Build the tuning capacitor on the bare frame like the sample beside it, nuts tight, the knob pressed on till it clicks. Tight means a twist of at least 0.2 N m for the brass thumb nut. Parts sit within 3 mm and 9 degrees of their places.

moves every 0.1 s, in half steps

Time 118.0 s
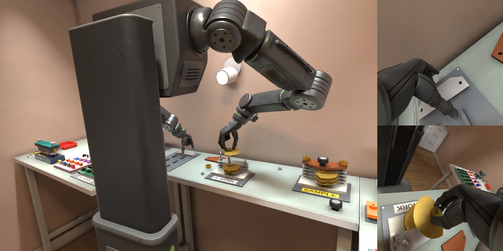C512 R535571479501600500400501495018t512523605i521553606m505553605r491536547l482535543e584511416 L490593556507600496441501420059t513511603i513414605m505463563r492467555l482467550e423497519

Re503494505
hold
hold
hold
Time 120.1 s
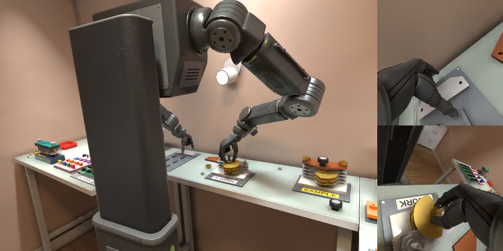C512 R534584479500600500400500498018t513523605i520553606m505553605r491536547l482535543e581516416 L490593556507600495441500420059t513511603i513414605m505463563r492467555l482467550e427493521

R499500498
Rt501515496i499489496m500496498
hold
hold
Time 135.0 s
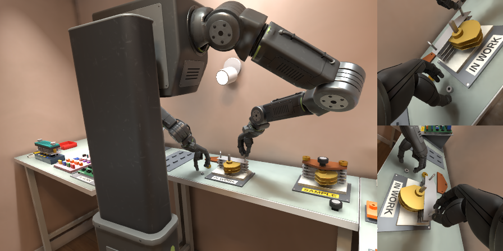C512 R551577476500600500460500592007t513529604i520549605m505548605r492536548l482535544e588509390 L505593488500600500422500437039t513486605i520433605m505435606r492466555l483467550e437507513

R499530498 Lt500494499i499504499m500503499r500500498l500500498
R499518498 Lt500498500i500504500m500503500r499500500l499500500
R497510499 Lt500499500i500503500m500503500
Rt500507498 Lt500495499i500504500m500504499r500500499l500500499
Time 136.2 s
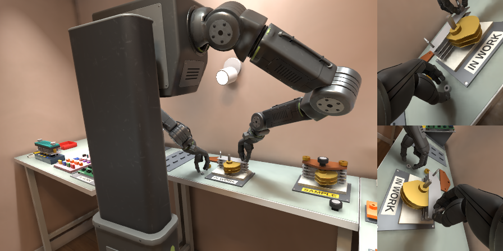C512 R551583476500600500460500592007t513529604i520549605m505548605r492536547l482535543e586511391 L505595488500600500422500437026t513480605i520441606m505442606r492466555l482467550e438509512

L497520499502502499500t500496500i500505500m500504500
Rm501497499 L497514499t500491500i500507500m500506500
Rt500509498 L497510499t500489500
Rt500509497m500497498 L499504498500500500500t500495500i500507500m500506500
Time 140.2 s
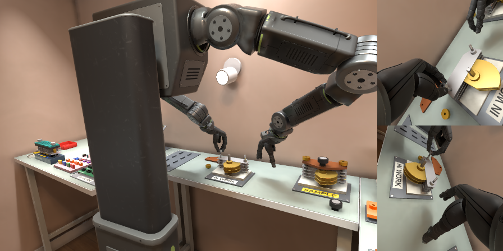C512 R567579458500600500476500597080t513490604i520587605m505589605r492534555l483533550e591496375 L527577493500600500414500448007t513470604i520451606m505451605r491464547l482465543e451495517

L497542499e507522489
L497530499
L497520499
L497510499
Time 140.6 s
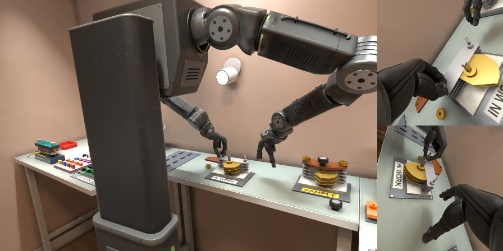C512 R567579458500600500476500597080t513490604i520587605m505589605r492534555l483533550e591496375 L527582493500600500414500448007t513470604i520451606m505451605r491464547l482465543e452499515

hold
L497502499
hold
hold
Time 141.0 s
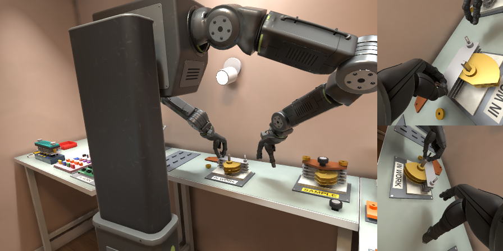C512 R567579458500600500476500597080t513490604i520587605m505589605r492534555l483533550e591496375 L527583493500600500414500448007t513470604i520451606m505451605r491464547l482465543e452499515

hold
hold
L497496499t500493498i499504499m500503499
R497496502 L497492499t500498500i500501500m500501500
R494488518500506500500 L497480499t500501500i500499500m500499500
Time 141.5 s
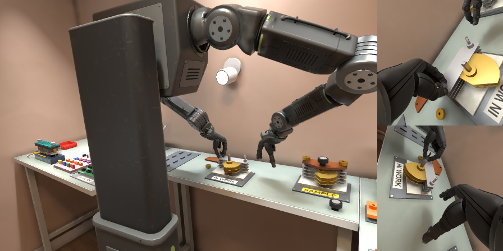C512 R567579459500600500476500597080t513490604i520587605m505589605r492534555l483533550e591496375 L527582493500600500414500448008t513471605i520450606m505450606r491464547l482465543e451499515

R492480540500512500500 L496466498t500501500i500499500m500499500
R487484577500522500500 L494448499500502500500t500502500i500498500m500498500
R483492612500530500500 L489438497500504500500t500503500i500497500m500497500e491458520
R478502639499540498500 L465444493500512500500t500507500i500493499m500493499r500500501l500500501e473456524
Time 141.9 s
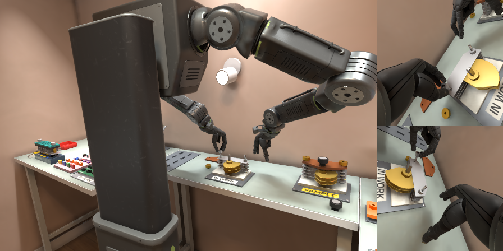C512 R565577472499600500488500599080t513490604i520587605m505589605r492534555l483533550e589503380 L526574493500600500414500449013t512473605i520447606m505447606r491464547l482465543e450495517

R472508652499548498500 L439460489500524500500t500501500i499498499m500498499r500502502l500500502e450458526
R460510655501554497500 L401486482500538500500t500505500i500495500m500495500r500501505l500501503e420466526
R443512651502558499500 L375508477500552500500t500509500i500492500m500492500r500501503l501502504e396474522
R425512644502560499500 L364524474498556501500t500515500i500486500m500486500r500500502l500501503e374496510
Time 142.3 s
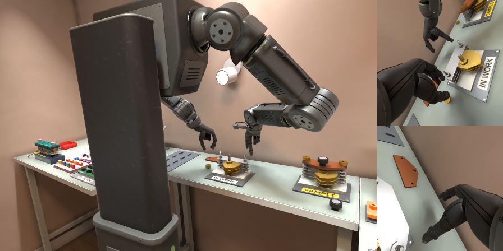C512 R559580497499600499518501598080t513490604i520587605m505589605r492534555l483533550e577522399 L511572490500600501405500469029t512481605i520439606m505439605r492466551l482466547e439489522

R409514634502560499500 L368534474498554501500t500518500i500483500m500483500r500500502e366514497
R395514622501558497500 L397538479498542501500t500519500i500482500m500482500l500500501e391522488
R387518613501556497500 L427538485500530500500t500519499i500482500m500482500l500500501e430518487
R388530600502550499500 L461528491t500516498i500486499m500485500r500500502l500500501
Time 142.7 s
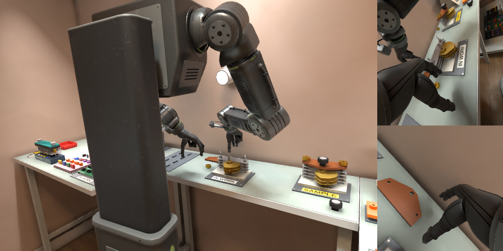C512 R542583517499600499549501587080t513490604i520587605m505589605r492534555l483533550e557533421 L495578487500600500400500492074t512503605i520416606m505417606r492466553l481466548e421492521

R400542586502542499500 Li500491498l500500501
R427550560502530499500 Li500497499r500500502
R451550535502520499500 Ll501500501
R476536515 Lr500500501
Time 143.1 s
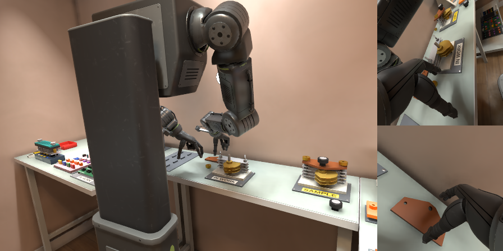C512 R530591527499600499563501577080t513490604i520587605m505589605r492534555l483533550e538532436 L493579487500600500400500494081t512510603i520413605m505411606r492466555l482467549e419492520

hold
R497506499502502499500 Ll500501501
hold
R501500497
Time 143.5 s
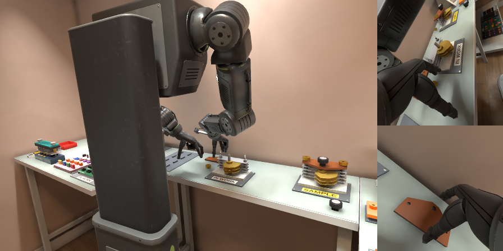C512 R530592528500600500564500576080t513490604i520587605m505589605r492534555l483533550e536532438 L493579487500600500400500494081t512510603i520413605m505411606r492466555l482467550e419492520

hold
R501498497
hold
R502498496 L502500496
L504500495
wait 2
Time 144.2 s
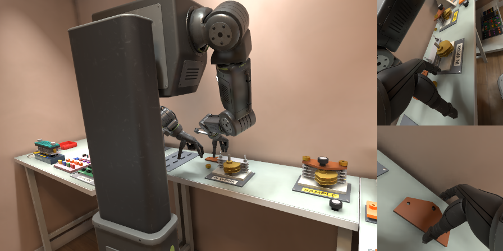C512 R530592527500600500564500576080t513490604i520587605m505589605r492534555l483533550e536532437 L494579487500600500400500494081t512510603i520413605m505411606r492466555l482467550e419493520

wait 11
R501500497
R502510496
R501520494
R500526496e501494509
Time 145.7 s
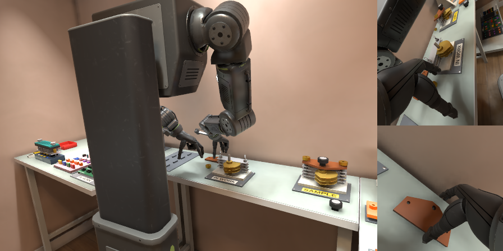C512 R530594527500600500564500576080t513490604i520587605m505589605r492534555l483533550e536532438 L494579487500600500400500494081t512510603i520413605m505411606r492466555l482467550e420493520

R500526496e503492512
R501522497e506490513
R501518497t500502501i500497501m500497500e503492512
R502514496t500508501i500492500m500492500
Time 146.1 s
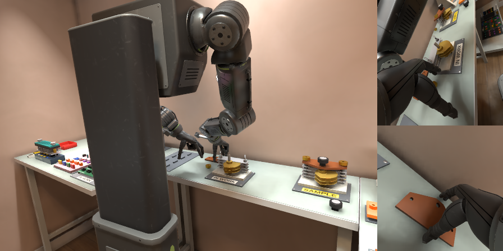C512 R530598527500600500565500576080t513491604i520587605m505589605r492534555l483533550e536531439 L494579487500600500400500494081t512510603i520413605m505411606r492466555l482467550e420493520

R501508497t500512501i500489500m500488500
Rt500504501i500501500m500499500
Rt500508502i500501501m500499500r500500498l500500499
R501500497t500513502i500497501m500497500l500500498
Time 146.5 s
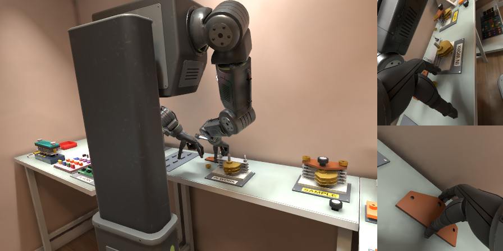C512 R530599527500600500564500576071t513499606i520583606m505582605r492533555l482533550e536531439 L494579487500600500400500494081t512510603i520413605m505411606r492466555l482467550e420493520

Rt500514501i500493501r500500497
Rt500513500i500493500m500493500l500500498
Rt500514500i499492501m500492500r500500498l500500498
Rt501514500r500500498
Rt501515500i499492501m500492500r500500498l501501498
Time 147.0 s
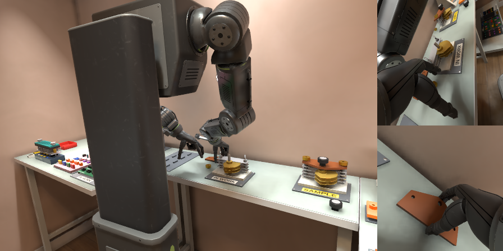C512 R530599527500600500564500576065t512502606i520580606m505581605r492533552l482533547e536531440 L494579487500600500400500494081t512510603i520413605m505411606r492466555l482467550e420493520

Rr500500498
Rr500500498l500501498
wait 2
R501488497r499501499l500501499
R501476497500498500500
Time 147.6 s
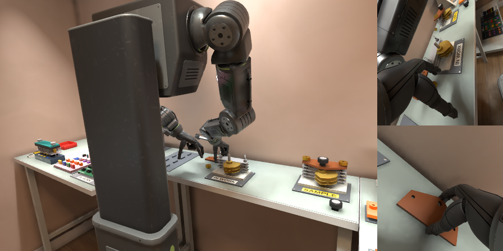C512 R530599527500600500564500576065t513502606i519580606m505580605r492534549l482534544e536531439 L494579487500600500400500494081t512510603i520413605m505411606r492466555l482467550e420493520

R504454495500490500500
R513434490500480500500r500501499l500500499
R528418478500468500500
R544414465500458500500e599494447 L501498497
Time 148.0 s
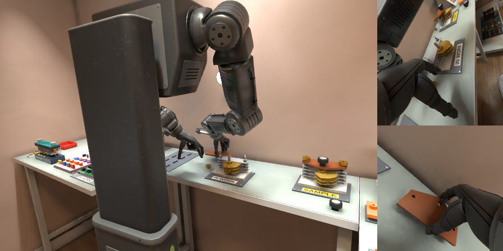C512 R532590526500600500557500582065t513502606i519580606m505580605r492535548l482535543e543532435 L494579487500600500400500494081t512510603i520413605m505411606r492466555l482467550e419493520

R564420448500448500500e620484435
R582430435500440500500e634468421
R597440421500430500500
R605448411500420500500
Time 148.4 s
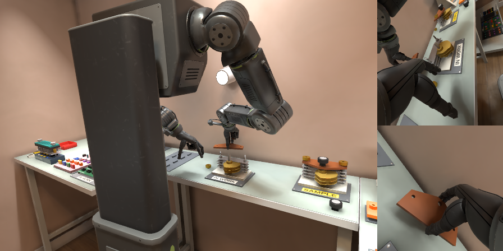C512 R544578517500600500529500596065t513502606i519580606m505580605r492535548l482535543e563528423 L494579487500600500400500494081t512510603i520413605m505411606r492466555l482467550e419492520

R605454399500414500500i500492501r500501499
R596458390498412501500
R583458384499412503500
R570458378499412503500
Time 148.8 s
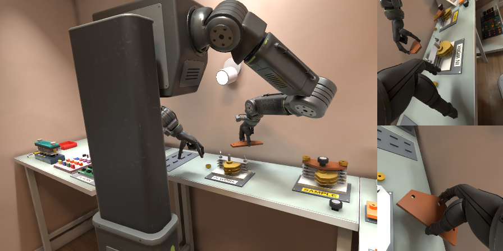C512 R559571500501600500480501598065t513502606i520580606m506580605r492536547l482535543e585513407 L494579487500600500400500494081t512510603i520413605m505411606r492466555l482467550e419492520

R556458375501414502500
R544462374501416502500
R534476377501422502500
R525492385499428503500
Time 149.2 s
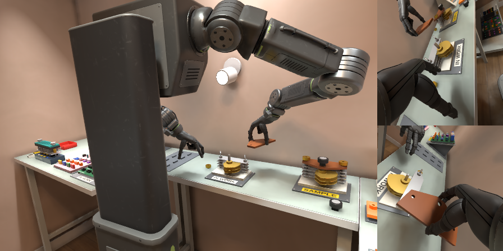C512 R568566480501600501437500578065t513502606i520580606m506580605r492536547l482535543e594498393 L494579486500600500400500494081t512510603i520413605m505411606r492466555l482467550e419492520

R520516400498436501500
R516538417498442501500
R512566436498444501500
R510588451498444501500
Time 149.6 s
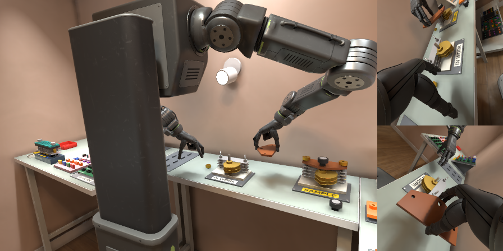C512 R571570465500600500414500551065t513502606i520580606m506580605r492536547l482535543e594497388 L494579486500600500400500494081t512510603i520413605m505411606r492466555l482467550e420492520

R504610469500442500500
R502622480500442500500
R498616489499450498500
R497598495499462498500
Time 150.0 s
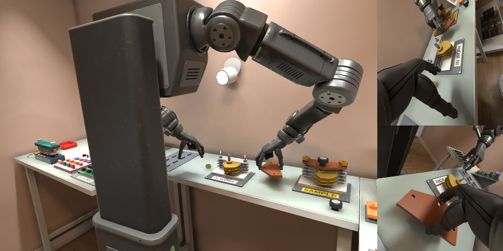C512 R572590461499600500402499521065t513502606i520580606m506580605r492536547l482535543e589508396 L494579487500600500400500494081t512510603i520413605m505411606r492466555l482467550e420492520

R496568498501476497500e478534547
R499542498
hold
R499506498
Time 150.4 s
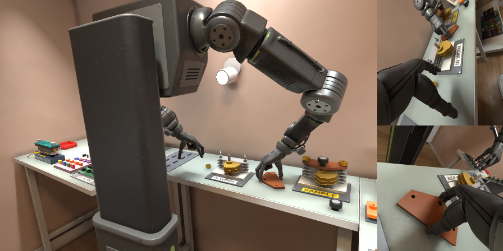C512 R572599461500600500401500511065t513502606i520580606m506580605r492536547l482535543e586512402 L494579487500600500400500494081t512510603i520413605m505411606r492466555l482467550e420492520

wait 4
R497498499
hold
hold
R497498499
hold
Rt500512500i500494500m499494500
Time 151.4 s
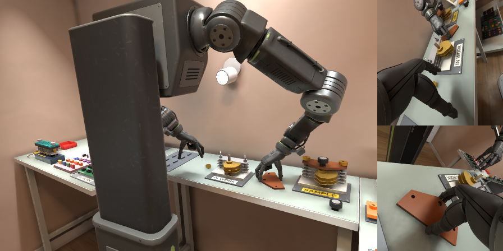C512 R572599461500600500401500511065t513502606i520580606m505580605r492536547l482535543e586512402 L494579487500600500400500494081t512510603i520413605m505411606r492466555l482467550e420492520

Rt500505500i500498500m500498500
Rt500499500i500501500m500501500
hold
Rt500498500i500502500m500502500
Rt500498500i500502500m500503500
Ri500502500
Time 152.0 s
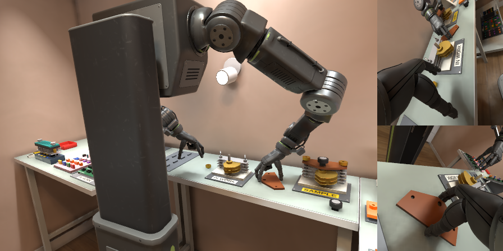C512 R572599461500600500401500511072t513498605i520584606m506584605r492536547l482535543e586512402 L494579487500600500400500494081t512510603i520413605m505411606r492466555l482467550e420492520

Rt500498500m500503500r500500501l500500501
Rt500497500i500501500r500499503l500499503
Rt500496499i500501500m500502500
Rt500496499i500502500r500499505l501498505
Rl500500503
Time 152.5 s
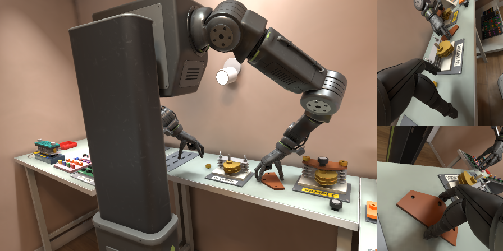C512 R572599461500600500401500511077t513495605i520585606m506586605r492535550l482534545e586512402 L494579487500600500400500494081t512510603i520413605m505411606r492466555l482467550e420492520

R497494499r500500503
R497482499r500500502l500500501
R499464498500504500500l501499502
R502436499500516500500r500500502
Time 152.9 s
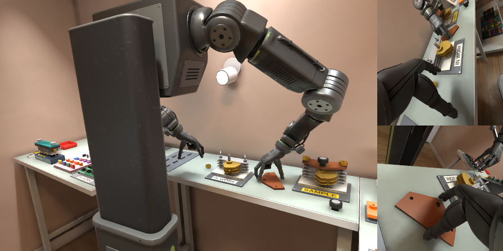C512 R571597461500600500401500511079t513493604i520584606m506586605r492534554l482533549e587511401 L494579487500600500400500494081t512510603i520413605m505411606r492466555l482467550e420492520

R506408499500532500500t500503500i500501499m500498500r500499502
R519392500500548500500t500508500i500495499m500492500
R533390503501560502500t500512500i500492499m500488500
R551402506501566502500t500511500i500493499m500488500
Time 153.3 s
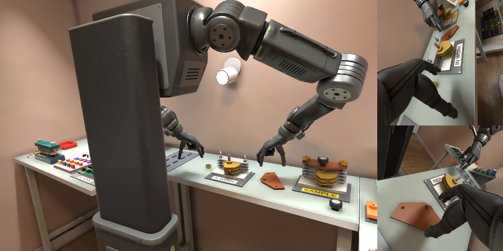C512 R574581461501600500406501533066t513501605i520579606m506579605r492533556l482533550e592502392 L494579486500600500400500494081t512510603i520413605m505411606r492466555l482467550e419492520

R566416508499568503500t500511500i500491499m500488500
R585438511499572503500t500505500i500489500m500493500
R599456511501576502500t500505500i500495500m500495500
R612478513500582500500t500504500i500495500m500496500
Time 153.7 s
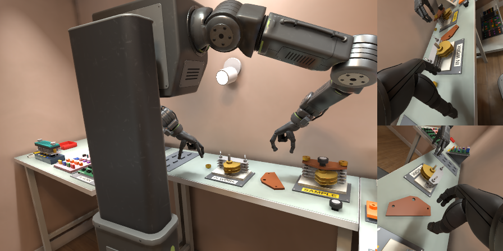C512 R587570463500600500426500568046t513510605i520568605m506568605r492533556l482533550e594493384 L494579487500600500400500494081t512510603i520413605m505411606r492466555l482467550e420492520

R623494515502586499500t500504500i500499500m500497500r500500499
R625512516500588500500t499500500r500501500e502494503
R623526515502588499500t500502500i500498500m500498500
R613542514501584497500t500501500m499500500
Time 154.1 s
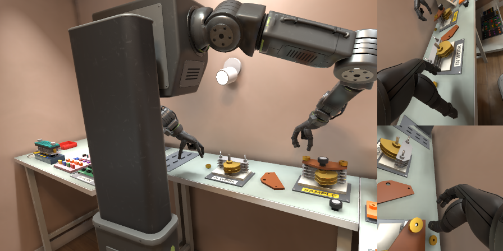C512 R607571466499600500467500594041t512512605i520567605m505565605r492534556l482533550e595492383 L494579486500600500400500494081t512510603i520413605m505411606r492466555l482467550e420492520

R600558513501576497500t500501500m500501500
R579576510501568497500m500501500
R559588508501560497500r500499500
R535586504499548498500
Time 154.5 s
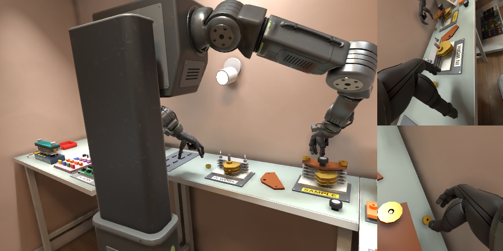C512 R621580468499600500503500600039t512513605i520565605m505566605r492534556l482533550e593498389 L494579486500600500400500494081t512510603i520413605m505411606r492466555l482467550e420492520

R517574501499536498500
R506548501499522498500
R500526500
hold
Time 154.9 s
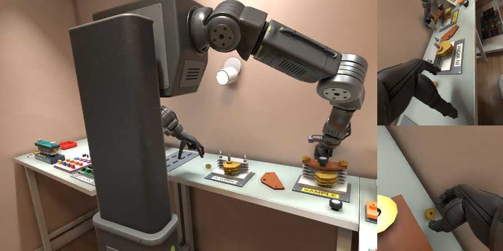C512 R625591468499600500524500597039t512513605i520565605m505566605r492533556l482533550e591503393 L494579486500600500400500494081t512510603i520413605m505411606r492466555l482467550e420492520

hold
hold
hold
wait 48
R497508499
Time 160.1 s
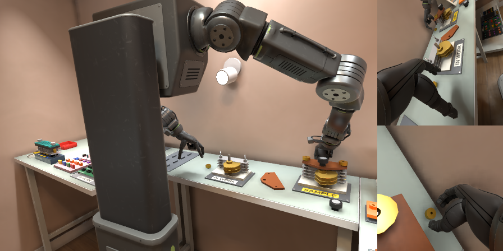C512 R625592468500600500524500597039t512513605i520565605m505566605r492533556l482533550e591504394 L494579486500600500400500494081t512510603i520413605m505411606r492466555l482467550e420492520

R496518498
R494526499
R494528499
R496524498
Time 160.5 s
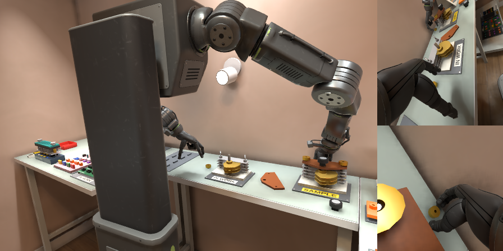C512 R625596468499600500524500597039t512513605i520565605m505566605r492533556l482533550e589507395 L494579486500600500400500494081t512510603i520413605m505411606r492466555l482467550e420492520

R497518499t500503500i500497500m500497500
R499514498t500505500i500495500m500495500
R497508499t500505500i500495500m500495500
R497504499t500505500i500495500m500495500
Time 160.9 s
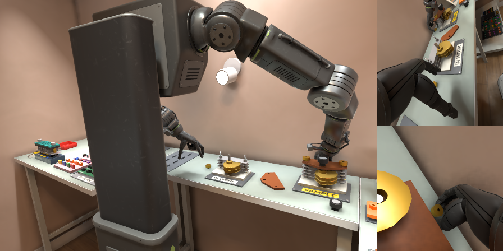C512 R624599468499600500524500597030t512518605i520561605m505561605r492533556l482533550e588509397 L494579486500600500400500494081t512510603i520413605m505411606r492466555l482467550e420492520

Rt500504500i500495500m500495500
Rt500505500i500495500m500495500
Rt500505500i500495500m500495500
Rt500505500i500495500m500494500
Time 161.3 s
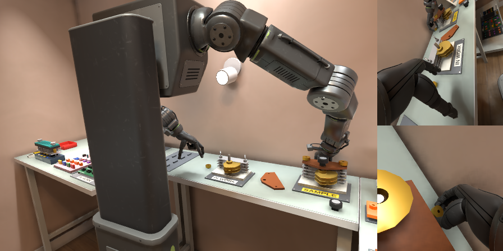C512 R624599468500600500524500597022t512521605i520556606m505556606r492533556l482533550e588509397 L494579486500600500400500494081t512510603i520413605m505411606r492466555l482467550e420492520

Rt500503499i500498499m500498499
Rt501510497i499496499m500496498r500501498l500500499
Rt502518495i499494498m500494497r500500497l500500498
Rt502519494i499492498m500492497
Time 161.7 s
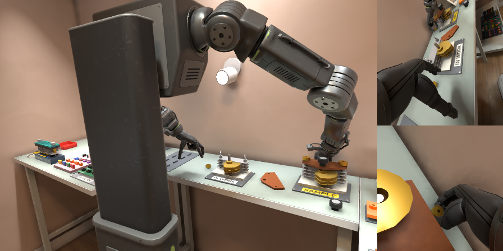C512 R624599468500600500524500597019t513523604i520555605m505555605r492534554l482533548e588509397 L494579486500600500400500494081t512510603i520413605m505411606r492466555l482467550e420492520

Rt502519494i499490497m499491496r500500498l501500498
Rr500500498l501501498
Rr500500498
Rr500500498l500500498
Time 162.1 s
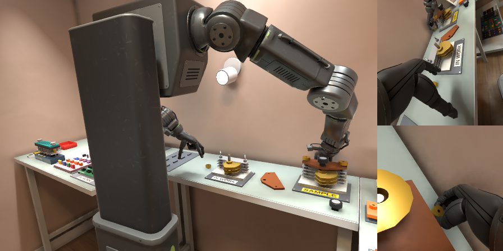C512 R624599468500600500524500597019t513523604i521555605m504555605r492534551l483534546e588509397 L494579486500600500400500494081t512510603i520413605m505411606r492466555l482467550e420492520

R497486499
R497470499t501518494r500500498l500500498
R497442499
R494418499500498500500e535434469
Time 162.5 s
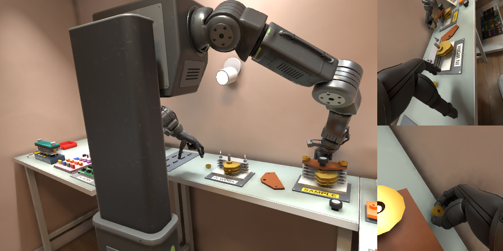C512 R624595468500600500524500597019t513523604i521555605m504555605r492534550l482533544e590506395 L494579487500600500400500494081t512510603i520413605m505411606r492466555l482467550e419492520

R481400496502492499500r500501498l500501499
R458396493500486500500
R425398490500476500500
R395400487500470500500
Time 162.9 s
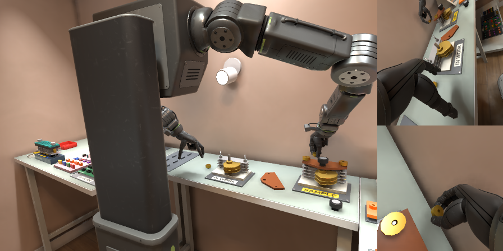C512 R618577467501600500515500599019t513523604i521555605m504555605r492534548l482534543e595494387 L494579486500600500400500494081t512510603i520413605m505411606r492466555l482467550e420493520

R375406484501466502500i498490497r499501499l500501499
R366416482499466503500
R379432484499470503500
R403450488498478501500
